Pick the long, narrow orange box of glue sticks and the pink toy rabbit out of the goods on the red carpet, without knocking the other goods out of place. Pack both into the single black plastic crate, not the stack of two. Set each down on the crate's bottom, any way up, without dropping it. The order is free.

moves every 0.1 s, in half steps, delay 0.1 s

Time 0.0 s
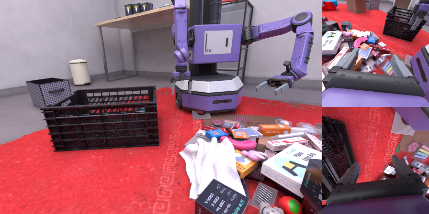C520 R526561485500600500599500515094e525423499 L630553451412536468468507595094e706468514

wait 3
Re513500498
hold
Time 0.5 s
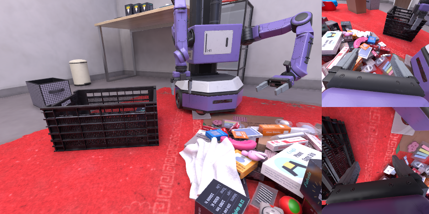C520 R526561485500600500599500515094e525423499 L630553451412536468468507595094e706468514

Re518500498
hold
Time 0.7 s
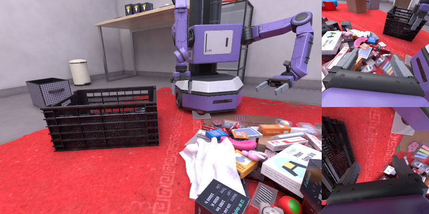C520 R526561485500600500599500515094e527423499 L630553451412536468468507595094e706468514

R500500500500500500472e517500499
R515500495497504500500e517500499 L501498501
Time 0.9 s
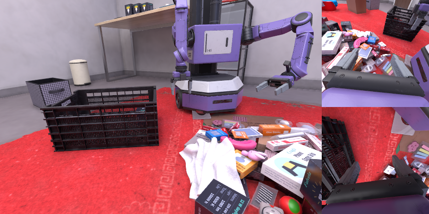C520 R526561485500600500599500515092e528423499 L630553451412536468468507595094e706468514

R535502488493508499500e521502497 L504494501
R558506480487512496500e524504495 L510488501
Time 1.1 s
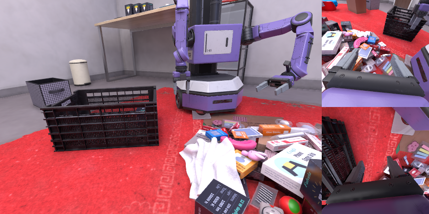C520 R528561484500600498599500513066e530423499 L630553451412536468468507595094e706468514

R578508473483516495500 L514484502
R597510467480520493500 L521480503
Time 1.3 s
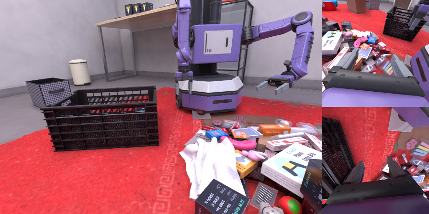C520 R532562482501600495600500510066e533424498 L631552451412536468468507595094e706467515

R614508460478524491500 L524476503
R627508455475530489500 L526474504
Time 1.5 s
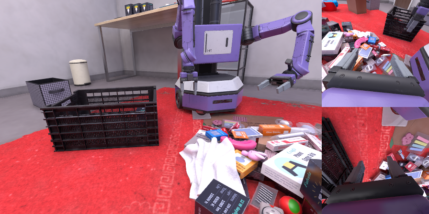C520 R541563479502599489600499504066e537425497 L633550451413536468468507594094e707465517

R632506452475532486500 L526474504
R631504451475534483500e543524485 L524474503
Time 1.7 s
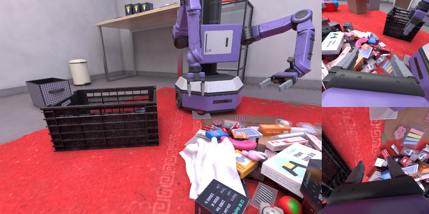C520 R552563475503598481600496494066e543427496 L635548452412536468468507595094e708463519

R628500448476536481500e540524485 L523476504
R619494448478538480500 L517480505
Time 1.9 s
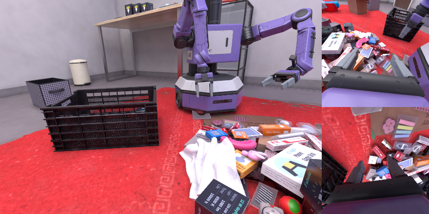C520 R564564470505596474598490485066e547429495 L638545452413536468468507594094e709461520

R612490447482538478500 L511486502
R599486450485538478500e519520488 L507492501
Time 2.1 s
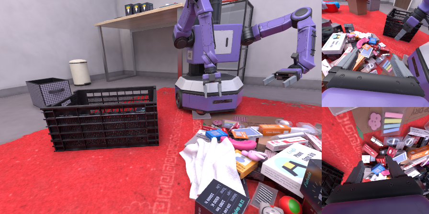C520 R574563466507594467595484474066e551431494 L639544453413536468468507595094e709460521

R590482451488540478500e512518489
R575476452490542478500e505512491
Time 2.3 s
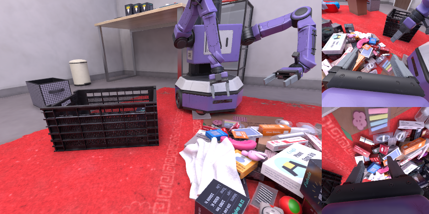C520 R583562461509592462590477464066e552433493 L640543453412536468468507595094e709460522

R564472453493542478500e504508496
R553470453496540478500e498504493
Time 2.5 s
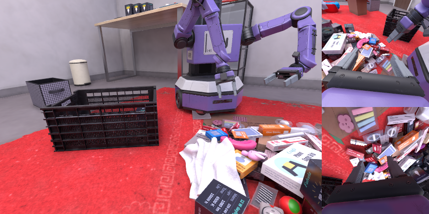C520 R589560457509590458583470453066e553434493 L640543453412536468468507595094e709460522

R546470455497540476500e491504492
R543472455500538473500e482506487
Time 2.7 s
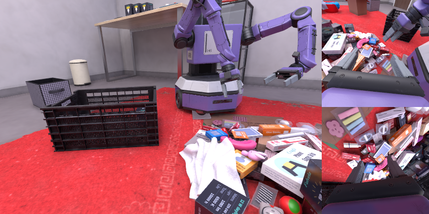C520 R594558453510589456574464443066e553434492 L640543453412536468468507595094e709460522

R542474454503536470500
R540476453504532469500
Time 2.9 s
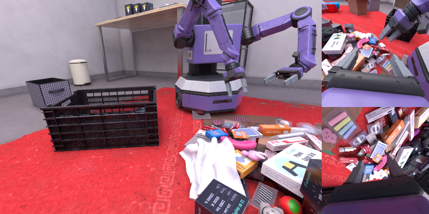C520 R597555449512588455564458435066e551435491 L640543453412536468468507595094e709460522

R539480454505530467500
R537484456510528466500
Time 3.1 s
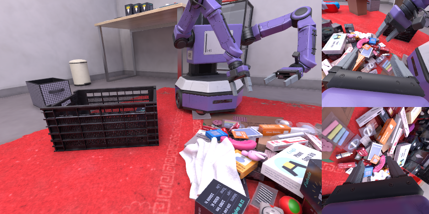C520 R601553445516588454552454429066e548436488 L640543453412536468468507595094e709460522

R539486457511528464500
R539488457515526462500
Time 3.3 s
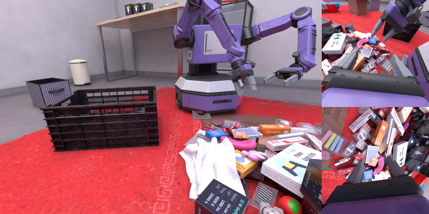C520 R604552441521587456541451423066e544439486 L640543453412536468468507595094e709460522

R537490458517522464500
R536492460519520464500
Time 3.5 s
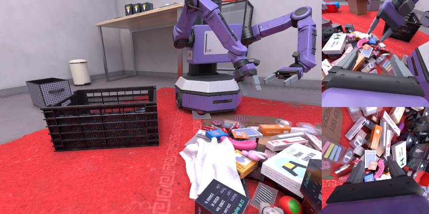C520 R608551437527586458529451418066e541442483 L640543453412536468468507595094e709460522

R536494460524518465500
R535496461528518466500
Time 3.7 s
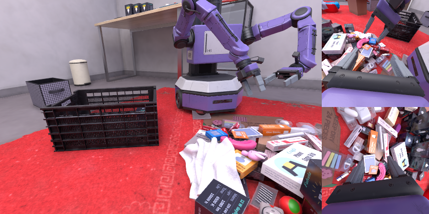C520 R611550434534585461518453414066e537445480 L640543453412536468468507595094e709460522

R533496463529516467500
R534496466531514471500
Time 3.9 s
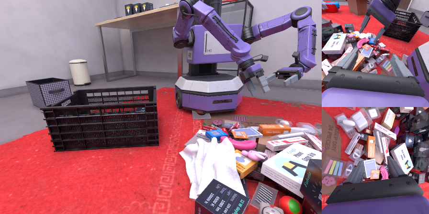C520 R614550430541585466509460409066e533451477 L640543453412536468468507595094e709460522

R531498466534512474500
R528500469537512477500
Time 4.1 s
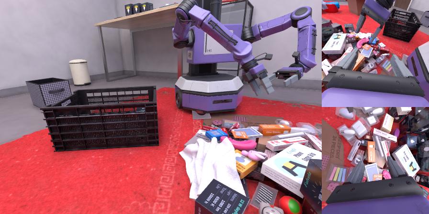C520 R618550426548584475500471404066e528459474 L640543453412536468468507595094e709460522

R524500470536510481500
R521500476532508486500
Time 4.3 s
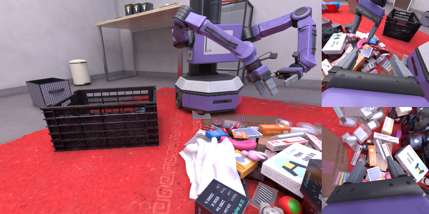C520 R620550424552583481496480402066e526467472 L640543453412536468468507595094e709460522

R517500481526506489500
R515500486522506490500
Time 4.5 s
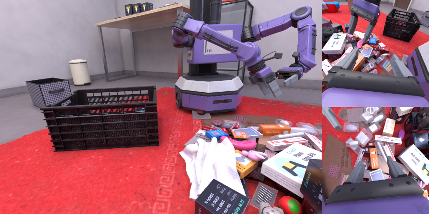C520 R621550422554583488493490401066e527472471 L640543453412536468468507595094e709460522

R511498488517504493500
R508498494511502497500
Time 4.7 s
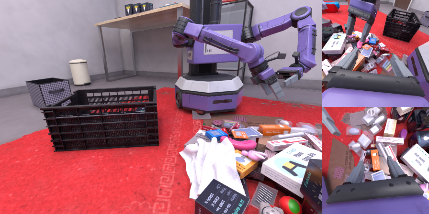C520 R623550421557582492491497400066e528475471 L640543453412536468468507595094e709460522

hold
hold
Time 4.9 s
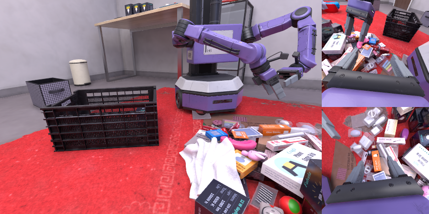C520 R623550420557582495491500400066e528476471 L640543453412536468468507595094e709460522

hold
R499502499 L500502500
R499510499e503508500 L500510500e499510499
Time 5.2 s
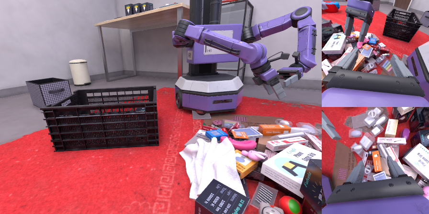C520 R623550420557582495491500400066e528476471 L640543453412536468468507595094e709460522

R500526500e503524500 L500524500e499524499
R500544500e503542500 L500542500e499542499
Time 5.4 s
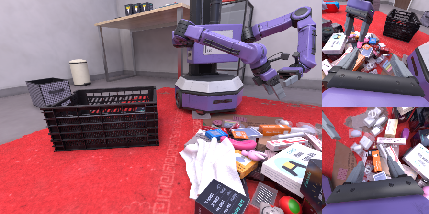C520 R623551420557582495491500400066e529478471 L640544453412536468468507595094e709462521

R500558500e501554499 L500556500e500556497
R500564500e503560500 L500566500e501562496
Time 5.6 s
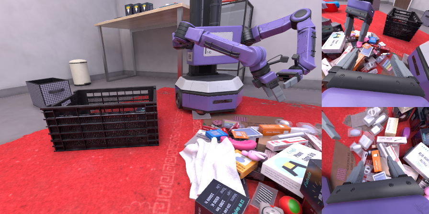C520 R623555420557582495491500400066e529482471 L640548453412536468468507595094e709466521

R500560500e501556499 L500560500e500558497
R500554500e500554500 L500554500e501554499
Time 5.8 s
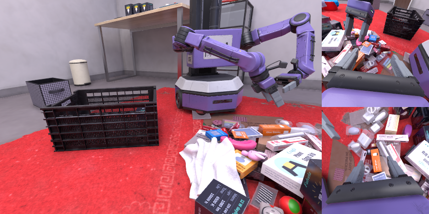C520 R623561420557582495491500400066e529488470 L640554453412536468468507595094e709472521

R500546500e500548500 L500546500e500546500
R500542500e500546500 L500544500e500544500
